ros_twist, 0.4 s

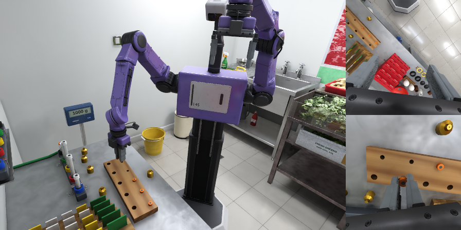R 441 -337 104, 1 0 -100, 35 94 0, 16. L 459 75 581, 0 0 -100, 0 100 0, 94. Base. Camera 1106 76 704, -87 -23 -44, -28 96 4

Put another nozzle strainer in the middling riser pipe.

right_twist: {linear: {x: 0.033, y: -0.212, z: 0.071}, angular: {x: 0.00, y: 0.00, z: 0.00}}
right_gripper: {position: 0.013}
left_twist: {linear: {x: 0.000, y: 0.000, z: 0.000}, angular: {x: 0.00, y: 0.00, z: 0.00}}
left_gripper: {position: 0.094}
cmd_vel: {linear: {x: 0.000, y: 0.000}, angular: {z: 0.000}}
